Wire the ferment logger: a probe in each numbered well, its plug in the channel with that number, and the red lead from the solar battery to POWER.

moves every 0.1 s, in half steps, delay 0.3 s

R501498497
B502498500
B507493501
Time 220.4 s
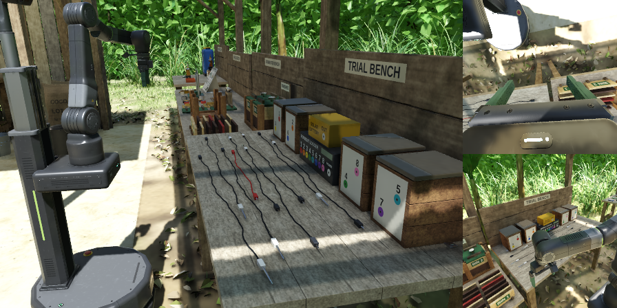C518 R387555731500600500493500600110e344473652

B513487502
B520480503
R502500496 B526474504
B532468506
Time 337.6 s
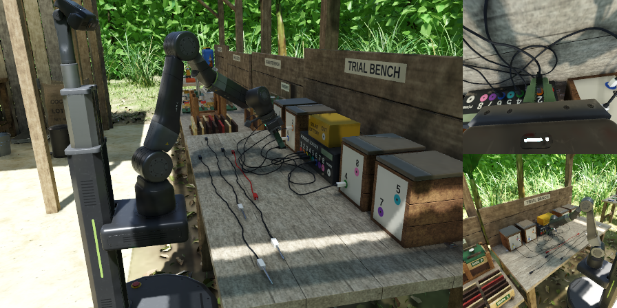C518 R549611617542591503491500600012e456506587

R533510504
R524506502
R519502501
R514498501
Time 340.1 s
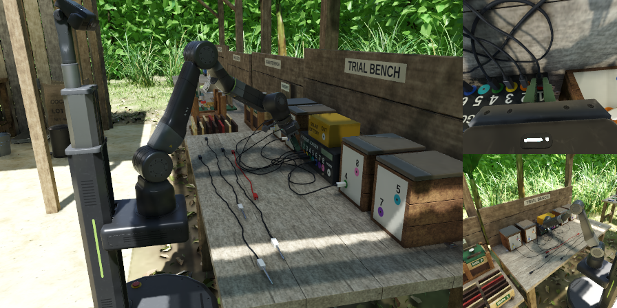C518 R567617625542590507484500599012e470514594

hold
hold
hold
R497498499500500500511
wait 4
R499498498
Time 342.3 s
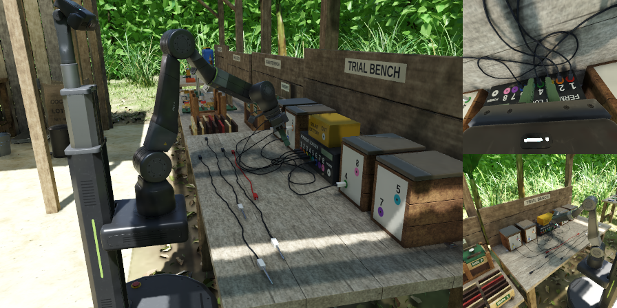C518 R551604598542591498506500600023e452504580

R473502370498534501500
R473502370498536501500
R473504370497536499500
R473504370497534499500
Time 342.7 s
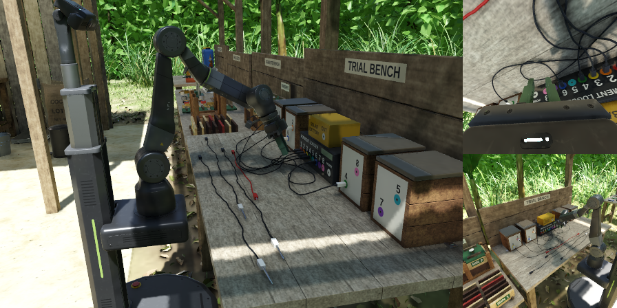C518 R546605570540591488531499595023e446501572

R473502370500534500500
R471502371500536500500
R471502371498536501500
R473502370498536501500
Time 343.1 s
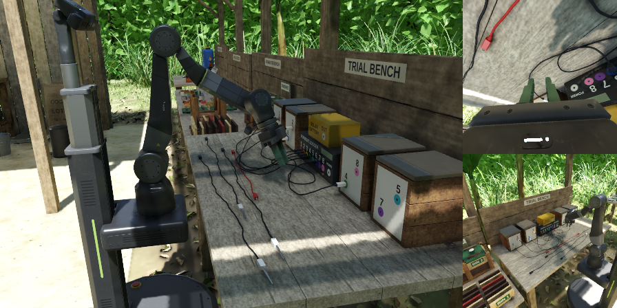C518 R540605542535591477555500584023e444501566

R473502370497534499500
R471502371497534499500
R472502373498536501500
R474502372498536501500
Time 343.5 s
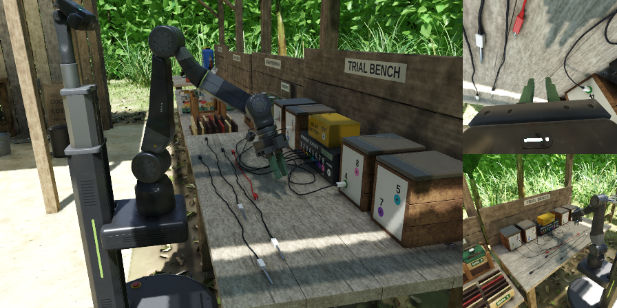C518 R534606514528591469575500566023e446501561

R473502370498534501500
R471502371498534501500
R471504375499534498500
R473508386499532498500
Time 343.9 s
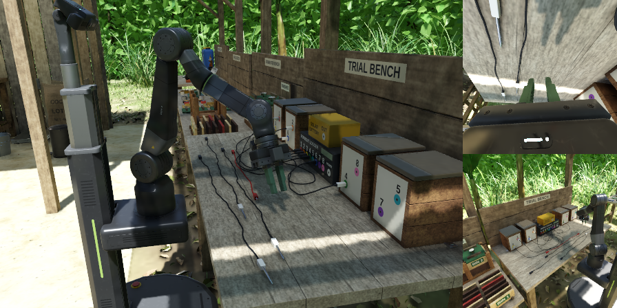C518 R528607486519591463589500545023e452503553

R480520410498526501500
R486530436498518501500
R493530467
R497524490
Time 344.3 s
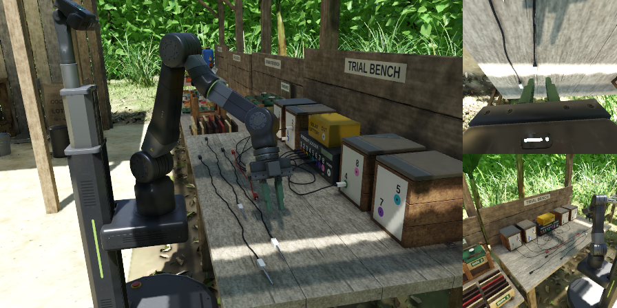C518 R522608461510591460597500522023e459507541

hold
R498502501
hold
R498498501500502500500
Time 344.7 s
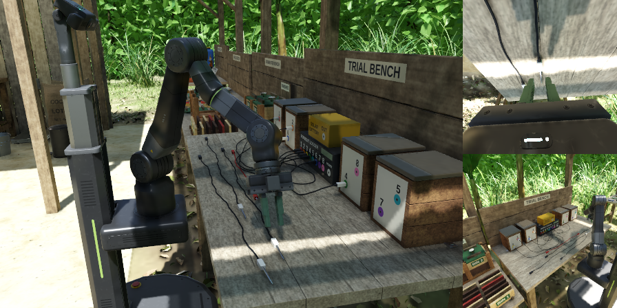C518 R521614454507591459599500517023e464511535

hold
hold
R501506502
R501512502
R499524503
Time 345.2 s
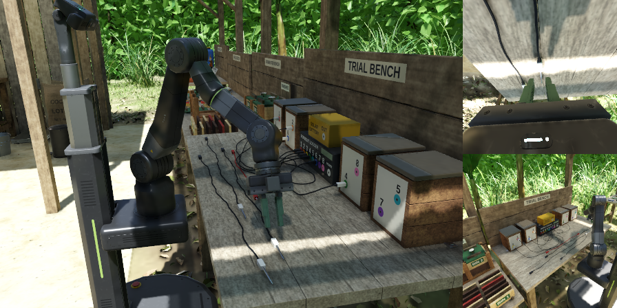C518 R521614454507591459599500516023e464511535

R500532504
R500536504500502500500
R499534503
R498526501
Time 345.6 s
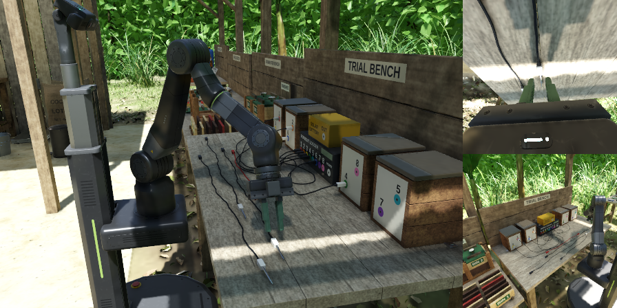C518 R521619454507591459599500516023e465512534

R498514501
R498506501
hold
hold
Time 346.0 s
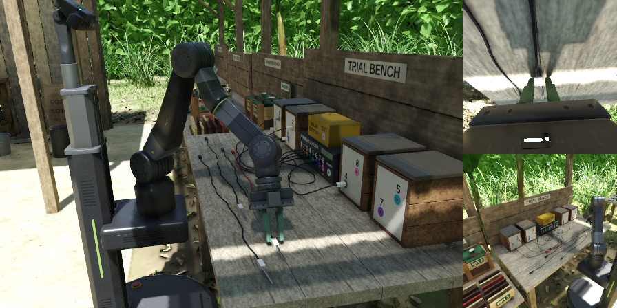C518 R521625455506591459599500515023e469514531

R498498501499500498477
hold
hold
R499498503
hold
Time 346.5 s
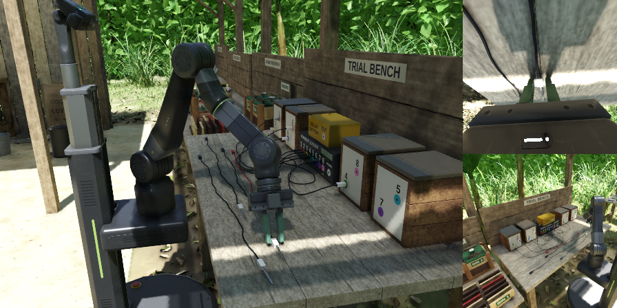C518 R521626455506591459599500515023e469515531

hold
hold
hold
R498488504
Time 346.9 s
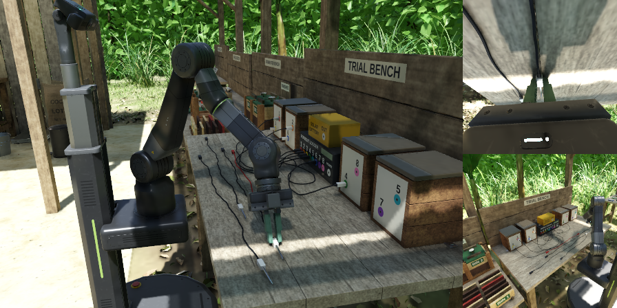C518 R521626455507591458599500515012e469515531

R499474505
R500450512500496500500
R505434516498490501500
R524430518500472500500
R546436519500452500500
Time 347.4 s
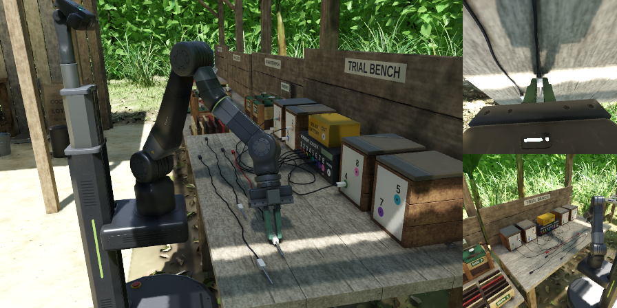C518 R521622455507591458599500515012e468514532

R555452519500442500500
R557470515500438500500
R558484512500436500500
R556490513500436500500
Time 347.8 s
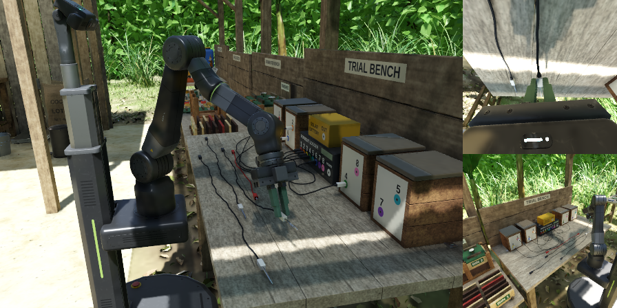C518 R528608459517591461591500541012e462509538

R556496513500438500500
R556502516500438500500
R556506516500436500500
R556510516499436498500
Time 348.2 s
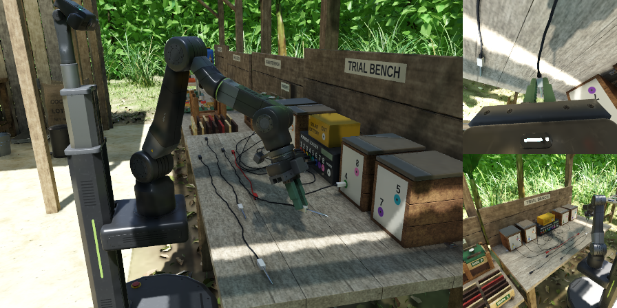C518 R541605462533591474563500578012e463510537

R556514516499438498500
R557518515500440500500
R560522516500448500500
R559522514499460498500
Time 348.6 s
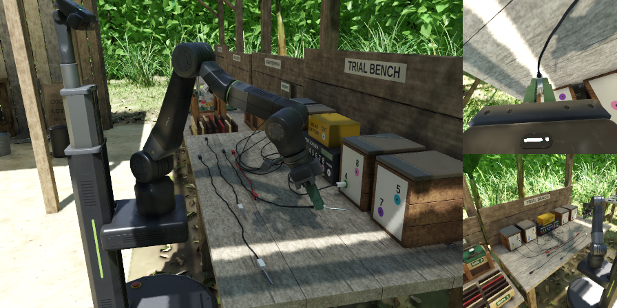C518 R554607465541591492520500598012e469515532

R552520514499478498500
R545518511499490498500
R540514509
R535512508
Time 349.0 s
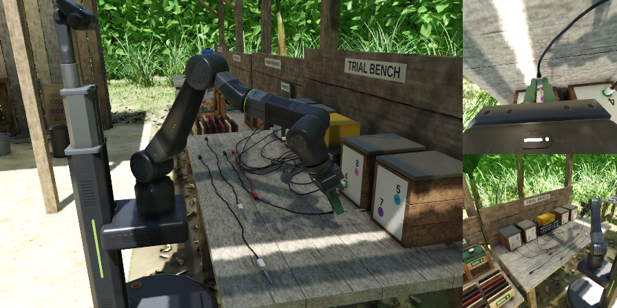C518 R567612468542591506486500599012e479523526

R526506505
R518500503
R514496504
R512498505
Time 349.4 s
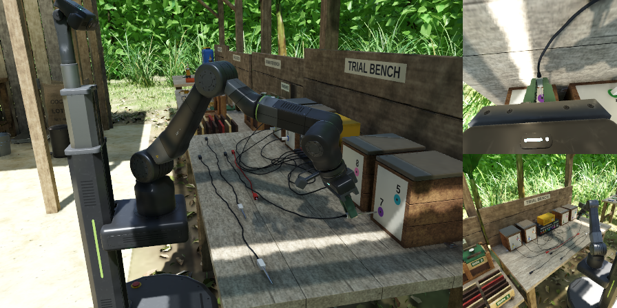C518 R576616470542591507483500599012e486528524

R508498502
hold
hold
hold
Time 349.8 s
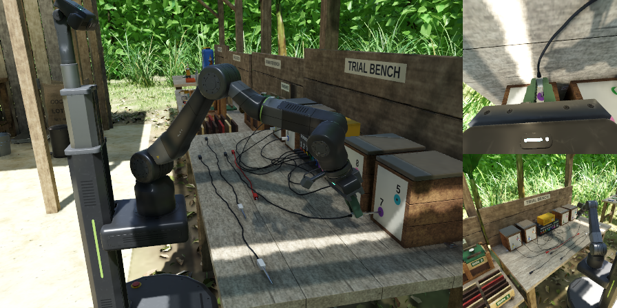C518 R579616471542591507483500599012e488530524

hold
hold
R496498500
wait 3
R504496502
R511496503
R524498505
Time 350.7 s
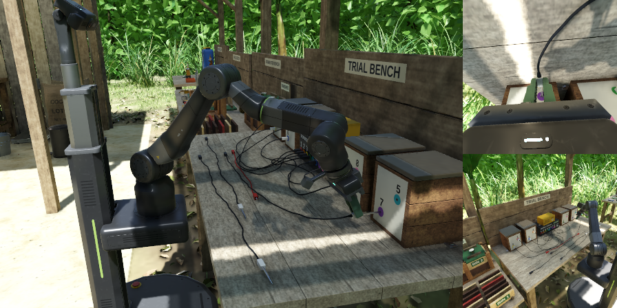C518 R579616470542590507483500599012e488530524

R532498507
R537498508
R542498508
R544498509500502496500
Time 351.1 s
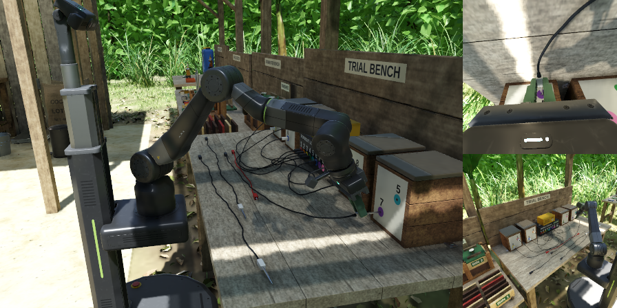C518 R583616471542591507483500599012e490532524

R546500508500502493500
R541500506500500493500
R534500506499500491500
R525502504
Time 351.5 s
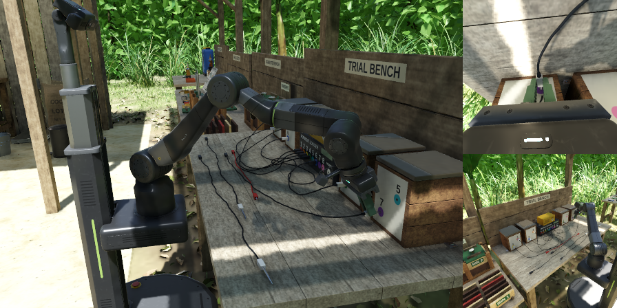C518 R589616472540591507484500599012e495537524

R515500503
R504500500500500496500
R493498500499500498500
R490498499
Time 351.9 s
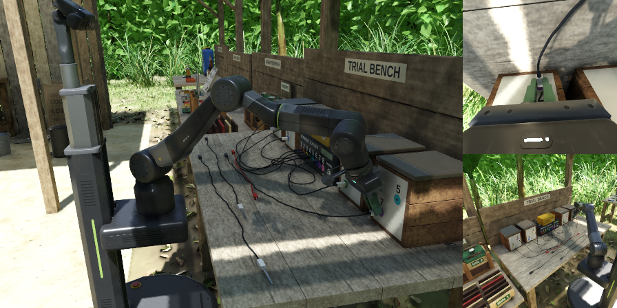C518 R592616473541591507483499599012e497540524

hold
hold
R497496502 B500500500
hold
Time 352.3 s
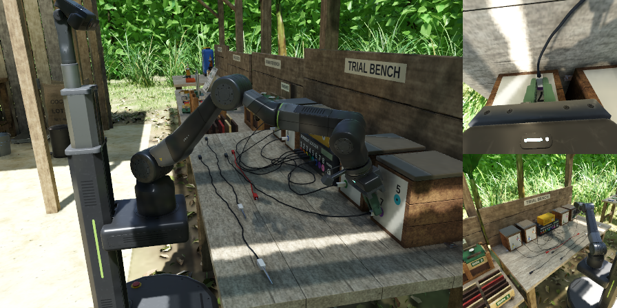C518 R592616473541591507483500599012e497538525

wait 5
R497498502500500500500
R497498502500500500511
hold
hold
hold
R496494500
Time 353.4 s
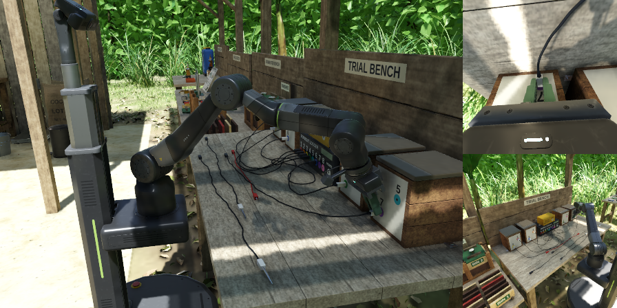C518 R592616473541591507483500599012e497538525

R488488500
R477476497
R465456495
R452444505500498500500
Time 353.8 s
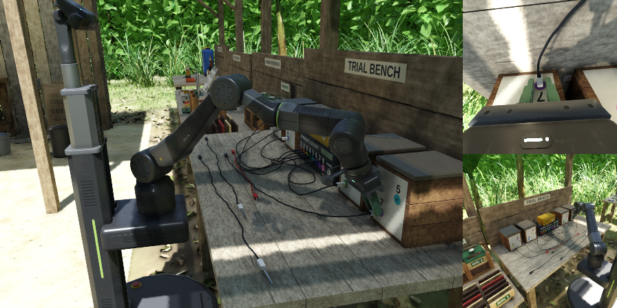C518 R592616473541591507483500599023e497538525

R439446538500490500500
R431458573500482500500
R431478600500476500500
R433496615500472500500
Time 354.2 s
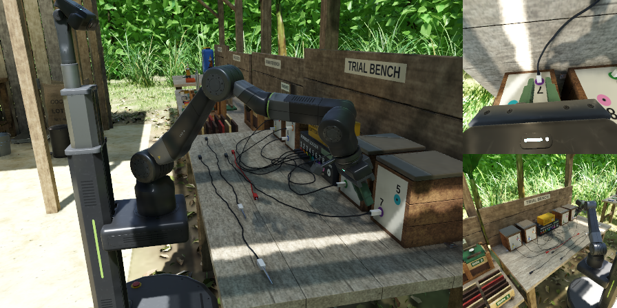C518 R583606473541591508482500598023e491532526

R436502621500470500500
R435502623501470502500
R434502622501470502500
R434502622500470500500
